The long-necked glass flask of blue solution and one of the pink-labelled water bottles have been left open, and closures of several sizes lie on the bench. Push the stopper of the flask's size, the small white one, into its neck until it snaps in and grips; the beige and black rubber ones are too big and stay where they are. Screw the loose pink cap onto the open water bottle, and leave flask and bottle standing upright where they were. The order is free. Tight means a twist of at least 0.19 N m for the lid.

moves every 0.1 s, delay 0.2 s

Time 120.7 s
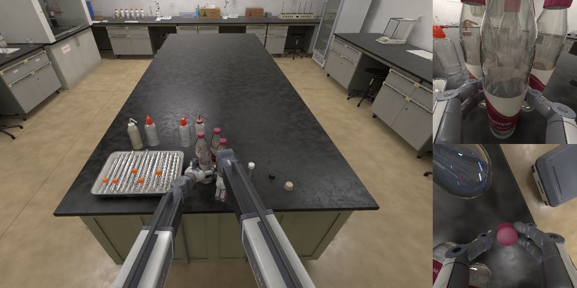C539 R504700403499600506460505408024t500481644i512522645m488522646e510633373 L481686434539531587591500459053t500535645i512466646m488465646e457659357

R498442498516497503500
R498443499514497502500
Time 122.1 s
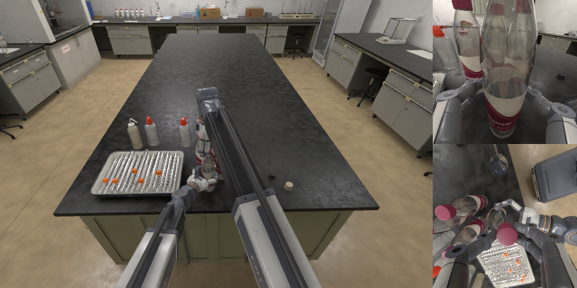C539 R485644411500600502474502404024t500481644i512522645m488522646e493587387 L486685418538531587591500460053t500535645i512466646m488465646e461657341

L505500482
L504501486
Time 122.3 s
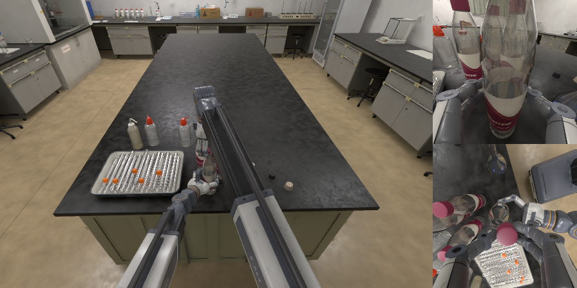C539 R485644411500600500474500404024t500481644i512522645m488522646e493587388 L487685415539531587591500459053t500535645i512466646m488465646e461657339

R500499499 L502500492
hold
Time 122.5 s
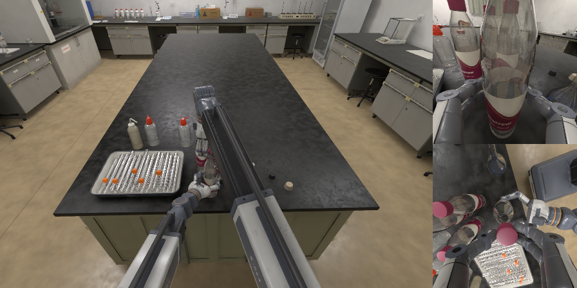C539 R485644411500600500474500403024t500481644i512522645m488522646e493587388 L488686411539531587591500459053t500535645i512466646m488465646e462657334

hold
hold
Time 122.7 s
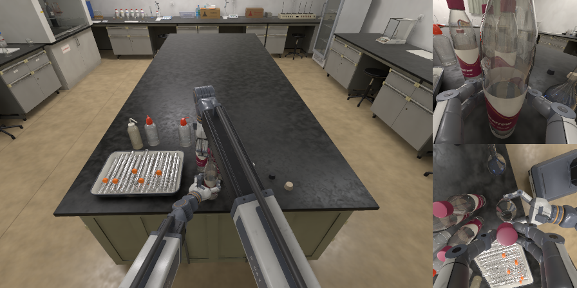C539 R485644412500600500474500404024t500481644i512522645m488522646e493587388 L489686410539531587591500459053t500535645i512466646m488465646e462657334

hold
hold
